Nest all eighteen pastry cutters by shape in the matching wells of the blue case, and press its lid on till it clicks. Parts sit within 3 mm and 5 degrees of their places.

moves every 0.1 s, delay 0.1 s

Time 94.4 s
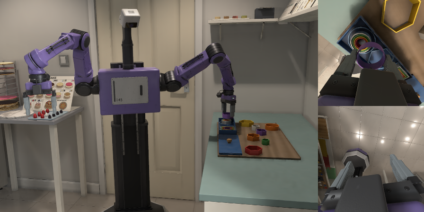C512 R376573579500600500401500485094e401499656 L606622757500600499547499412070e574521693

L499510518
L500505507
hold
hold
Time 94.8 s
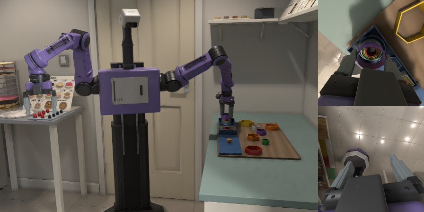C512 R376573579500600500401500485094e401499656 L605625764500600500551500414070e578524699

hold
L500504500
L500508500
L500513500
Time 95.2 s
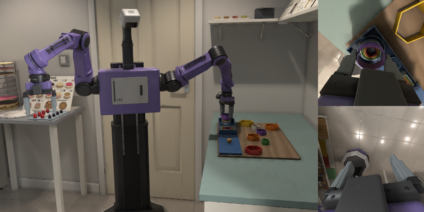C512 R376573579500600500401500485094e401499656 L605626764500600500551500414070e578524699

L500515500
L500517500
L500517499
L500514499
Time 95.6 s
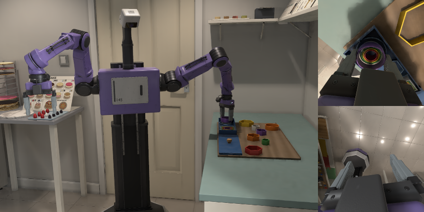C512 R376573579500600500401500485094e401499656 L605631764500600500551500414070e580526701

L499510500
hold
hold
L500500500
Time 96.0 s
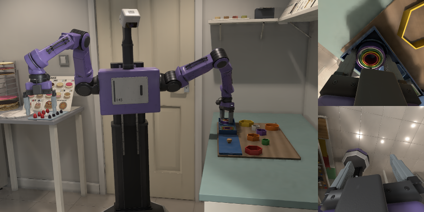C512 R376573579500600500401500485094e401499656 L605634764500600500551500414070e581528702

hold
hold
L500500500499500500510
L500500500499500500506
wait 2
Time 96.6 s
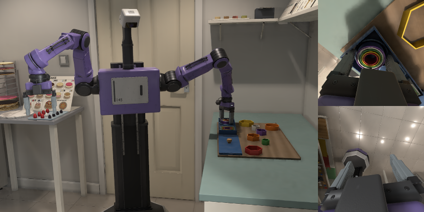C512 R376573579500600500401500485094e401499656 L605635764500600499551499414076e581528703

L500492500
L500478500
L502471499
L505474497
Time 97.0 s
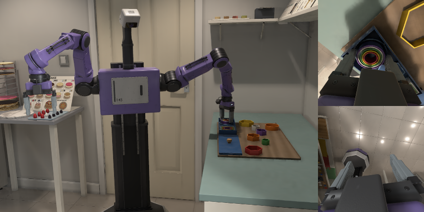C512 R376573579500600500401500485094e401499656 L605632764500600499551499414076e580527702

L515484491
L529491484
L543495476501500500513e501506491
L551498471e504510492
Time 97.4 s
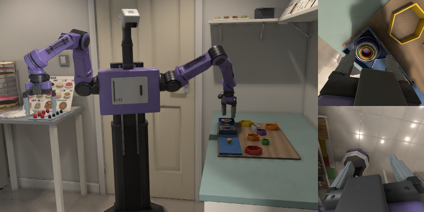C512 R376573579500600500401500485094e401499656 L610625761500600499551499414076e578524699

L554499469e506513495
L555500468e508514501
L556500469e509516504
L555500469e511519507
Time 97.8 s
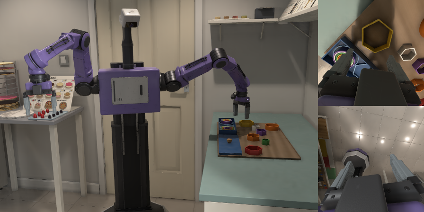C512 R376573579500600500401500485094e401498656 L629624751500600500551500414089e580528697

L556500469
L555500468
L555500469
L553501470
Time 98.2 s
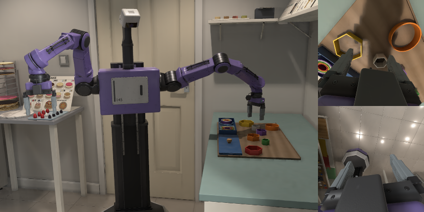C512 R376573579500600500401500485094e401498656 L648624741500600500551501414089e583535700

L546502474
L536505480
L523505488
hold
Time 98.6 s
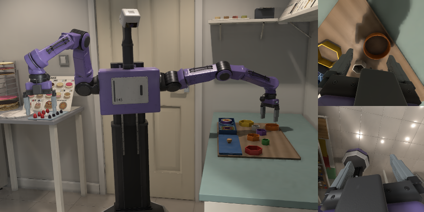C512 R376573579500600500401500485094e401498656 L665625732500600500551501414089e588547709

L504501498
hold
hold
hold
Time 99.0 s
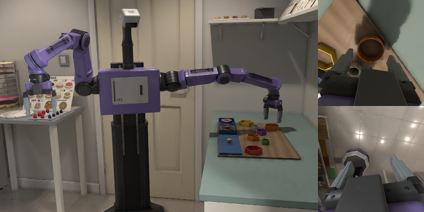C512 R376573579500600500401500485094e401498656 L668626731500600500551500414089e588551712

L500510501
L500519501
L500524501
L500522501500499500500
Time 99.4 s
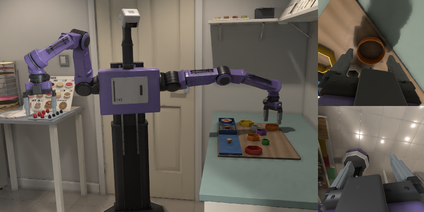C512 R376573579500600500401500485094e401498656 L668630731500600500551500414089e589553713

L500516500
L500510500
L500505500
L500502500500500500484
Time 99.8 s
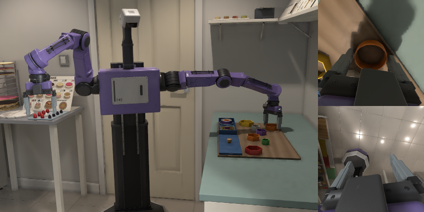C512 R376573579500600500401500485094e401498656 L668635731500600500551500414089e589557715

L500502500
hold
hold
L500501500
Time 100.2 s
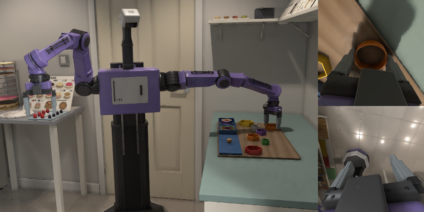C512 R376573579500600500401500485094e401498656 L668636731500600500551500414079e589558716

L500501500500500500491
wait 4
L500487500
L499474500
L496462501
L489461505500499500500
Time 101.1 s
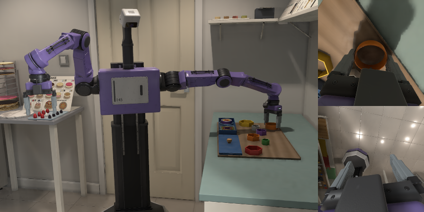C512 R376573579500600500401500485094e401498656 L669632731500600500551500414079e589555714

L477470513500498500500
L464482521500497500500
L452493528e485463470
L446497531500498501500
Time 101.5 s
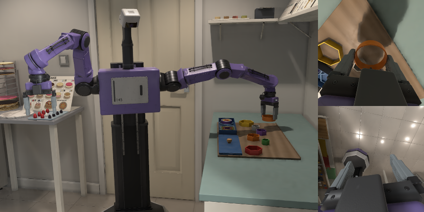C512 R376573579500600500401500485094e401498656 L662621734501600500553499415079e586542706

L443499532501498501500
L442500531
L442501531501498501500
L442501532
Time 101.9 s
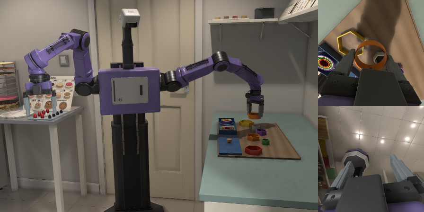C512 R376573579500600500401500485094e401498656 L642620744501600500555499417079e581531698

L443501532500498501500
L443501532e494489499
L445504530500498501500
L449507528
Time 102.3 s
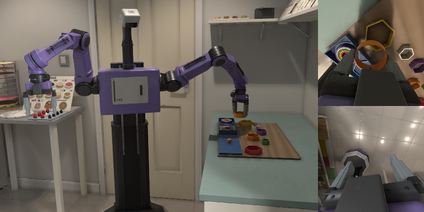C512 R376573579500600500401500485094e401498656 L622620755501600500557499418079e577524697

L460512522
L472513516500499501500
L485510508
L494505503
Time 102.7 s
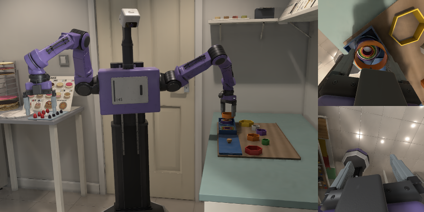C512 R376573579500600500401500485094e401498656 L607624763501600500558499419079e578523698

hold
L500500500
hold
L500501500
L500504500
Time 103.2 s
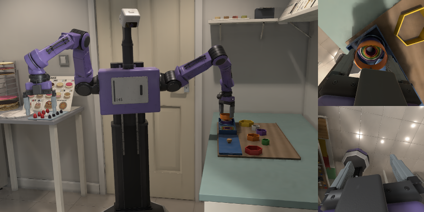C512 R376573579500600500401500485094e401498656 L605625764500600500558500419079e578524699

L500509500
L500513501
L501516500
L500517500
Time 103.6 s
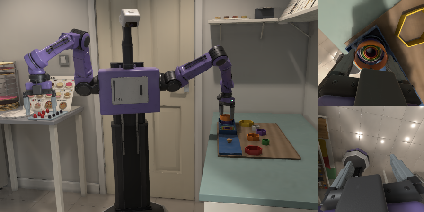C512 R376573579500600500401500485094e401498656 L605628764500600500559500419079e579525700

L500517500
L500513500
L500509500
L500505500
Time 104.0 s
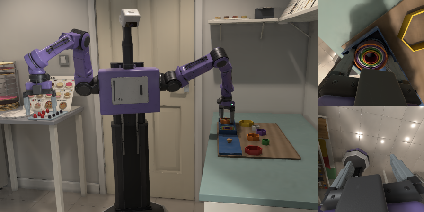C512 R376573579500600500401500485094e401498656 L605633764500600500559500419079e580527702

hold
hold
L500500500
hold
L500500500500500500510
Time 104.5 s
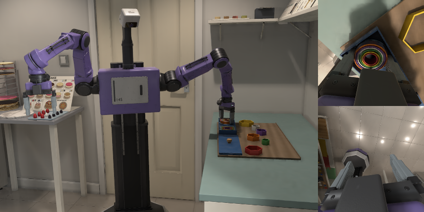C512 R376573579500600500401500485094e401498656 L605635764500600500558500419079e581528703

L500500500500500500504
hold
hold
L500498500
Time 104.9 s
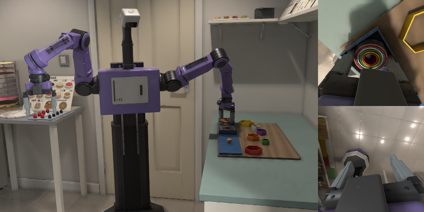C512 R376573579500600500401500485094e401498656 L605635764500600500558500419083e581528702

L500486500
L500473499
L501471496500501500500e491489487
L502478490500502500500e491492486
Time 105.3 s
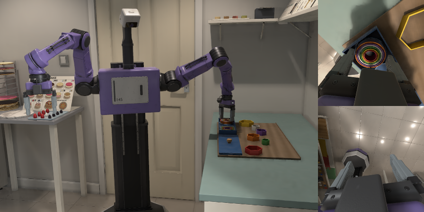C512 R376573579500600500401500485094e401498656 L605629764500600500558500419083e579526701

L506488475
L511493459500502500460
L514496446
L516498439500502500500
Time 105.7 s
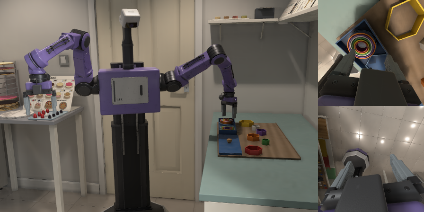C512 R376573579500600500401500485094e401499656 L608624754500600500556500417062e576522695

L516499437e481495469
L516500436e482498470
L516500436499501501500e482500472
L517500436e483501475
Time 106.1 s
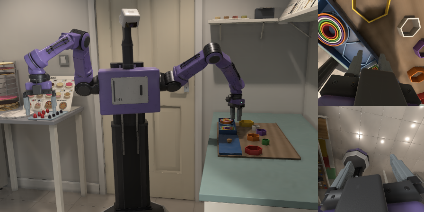C512 R376573579500600500401500485094e401498656 L615624732500600501555500417043e569520683

L517500436499502500500e484503477
L517500437e485504478
L516500436e486506479
L517500437500501500500
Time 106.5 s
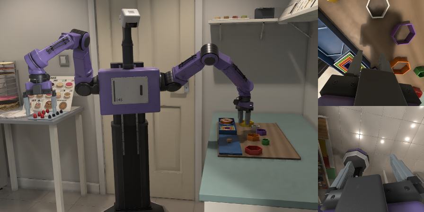C512 R376573579500600500401500485094e401498656 L621624710500600500554500416043e563521674

L517500436500502500500
L517500437
L516499436e494512486
L516499437499501500500e496515487
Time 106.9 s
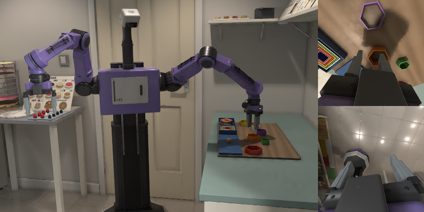C512 R376573579500600500401500485094e401498656 L628624688500600501553501415043e560524668

L516499439e499517488
L515500443499502500500e502517491
L512503453
L509506466
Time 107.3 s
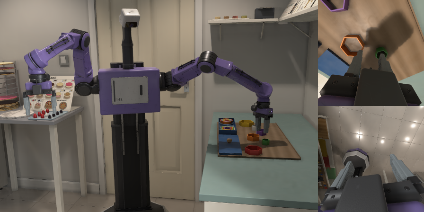C512 R376573579500600500401500485094e401498656 L634624667500600501551501414043e559530663

L505505481
hold
hold
hold
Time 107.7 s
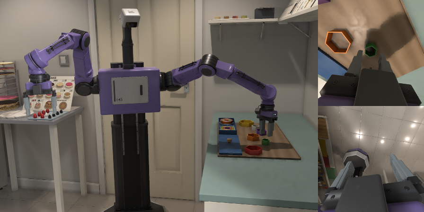C512 R376573579500600500401500485094e401498656 L636626660500600500551500414043e561534662

L500509500
L500519501
L500525501
L500522501
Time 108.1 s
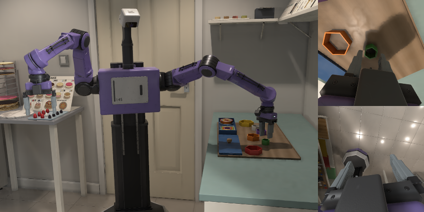C512 R376573579500600500401500485094e401498656 L636630660500600500551500414043e562535662

L500516500
L500510500500499499500
L500505500
L500503500500500500484
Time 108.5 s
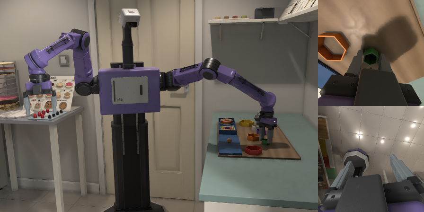C512 R376573579500600500401500485094e401498656 L636635660500600500551500414043e563538662

hold
L500501500500500500500
hold
hold
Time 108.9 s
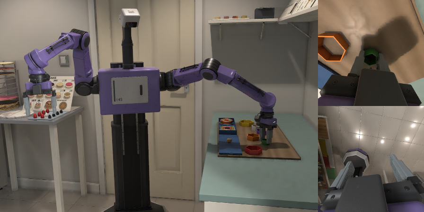C512 R376573579500600500401500485094e401498656 L636636660500600500551500414034e563539662

L500487500500500500490
L500473501e492486500
L499461504500502500500e489478501
L495462511500504500500e488477502
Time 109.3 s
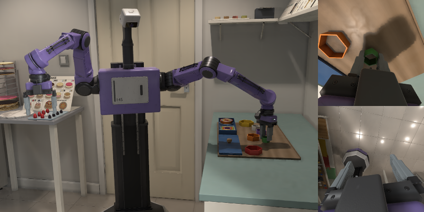C512 R376573579500600500401500485094e401498656 L636630660500600500551500414034e562536662

L489471525500505500500
L484484541
L479493554500503501500
L477498560500503501500e494479509
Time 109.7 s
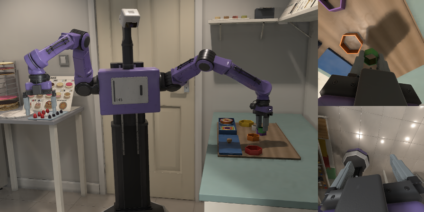C512 R376573579500600500401500485094e401498656 L632621669501600500547499412034e558528663

L475499563501504500500e495482510
L475500563501503500500e497484510
L474500563501503500500e501485514
L475500563501503501500e504486516
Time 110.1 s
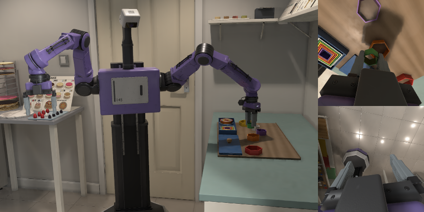C512 R376573579500600500401500485094e401499656 L623621691501600499543499410034e556520667

L475501564501503501500e507488517
L475500564501503500500e509490519
L475500564500503500500e511491520
L475501563500503500500
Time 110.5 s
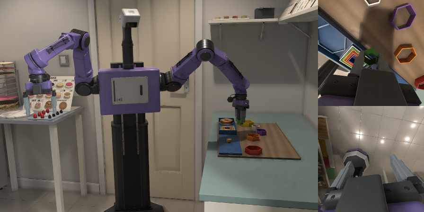C512 R376573579500600500401500485094e401498656 L613621713501600500540499408034e558515673

L476503561501503500500
L477506557501503500500
L482511546
L487513533501502500500
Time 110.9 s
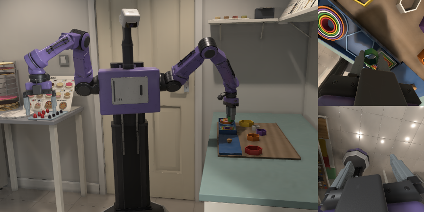C512 R376573579500600500401500485094e401498656 L604622734501600499536499407034e562513682

L493511517
Le505505501
L500501501500500500500
L500500500
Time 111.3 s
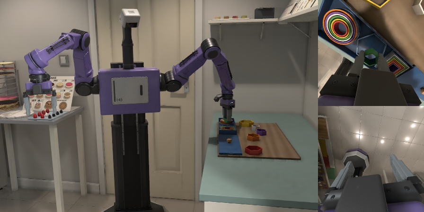C512 R376573579500600500401500485094e401498656 L601625740501600500535500406034e566514688

hold
hold
L500504500
L500508500500500501500
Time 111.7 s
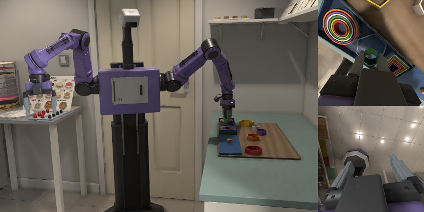C512 R376573579500600500401500485094e401498656 L601625740501600500535500406034e567515687

L500513500
L501516500
L500517500
L500517500
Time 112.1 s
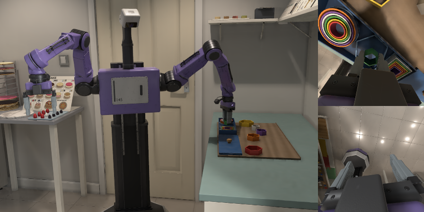C512 R376573579500600500401500485094e401498656 L601630740500600500535500406034e569516689

L500513500
L500509500
L500505500
hold
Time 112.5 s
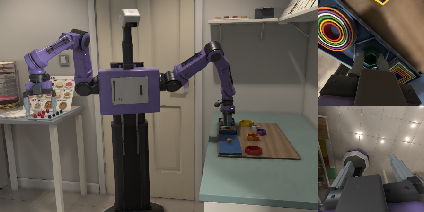C512 R376573579500600500401500485094e401498656 L602634740500600500535500406034e571518691

hold
L500500500500500500510
L500500500500500500505
hold
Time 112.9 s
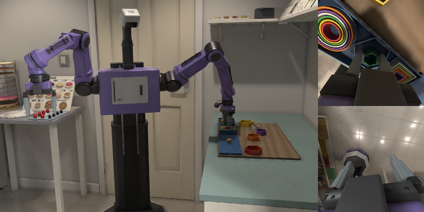C512 R376573579500600500401500485094e401498656 L602635740500600500535500406044e572518691

hold
L500498500
L500486500
L500473500
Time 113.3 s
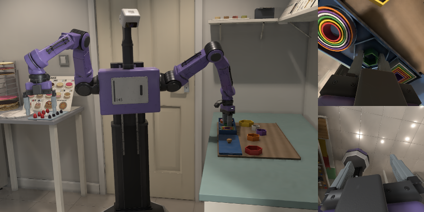C512 R376573579500600500401500485094e401498656 L602634740500600500535500406039e572518691

L504471498500501500500
L509478497500502500500
L522488493500503500500e500504494
L535493490500503500513
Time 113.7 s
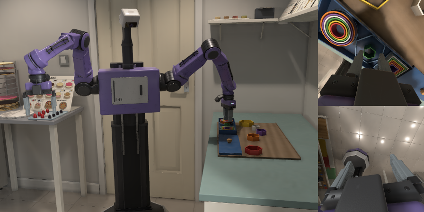C512 R376573579500600500401500485094e401498656 L603625739500600500534500406039e568515688

L546497486500503500500
L551499484500503500500
L553500483500503500500
L554500483500503500500
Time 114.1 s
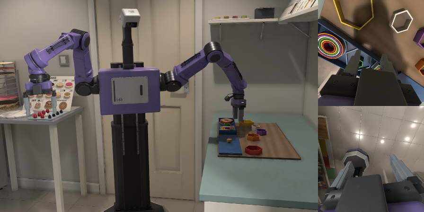C512 R376573579500600500401500485094e401498656 L619624735500600500530500405052e570519687

L552500484e517521507
L547501486500502499500e516521508
L538503489499502499500e513519507
L527505491e511515507
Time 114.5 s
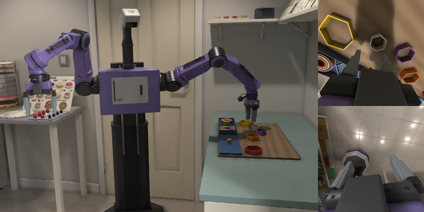C512 R376573579500600500401500485094e401498656 L637624730499600500528500404052e576526690

L515504495e506508505
L506502498500501499500
hold
hold
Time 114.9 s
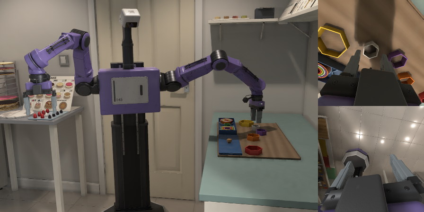C512 R376573579500600500401500485094e401498656 L643626728500600500526500403052e579530692

hold
L500509500500499500500
L500519500500498500500
L500525500
